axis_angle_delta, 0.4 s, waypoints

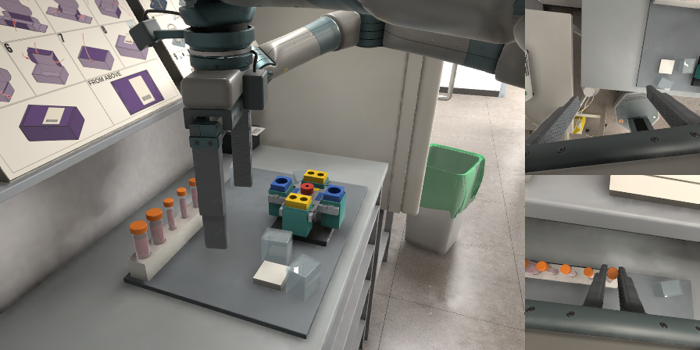R 821 -269 1080, 53 -13 -84, -25 -97 0, 20. L 635 204 1231, 0 0 -100, 0 -100 0, 128. Base. Camera 523 620 1484, 15 -88 -45, -99 -16 -2

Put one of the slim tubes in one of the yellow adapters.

right position: -12.6 4.9 5.5; rotation: -0.07 0.01 -1.00 7.8; gripper: 1.6
left position: 0.0 0.0 0.0; rotation: -0.73 -0.68 0.07 0.1
base: 0.0 0.0 0.0
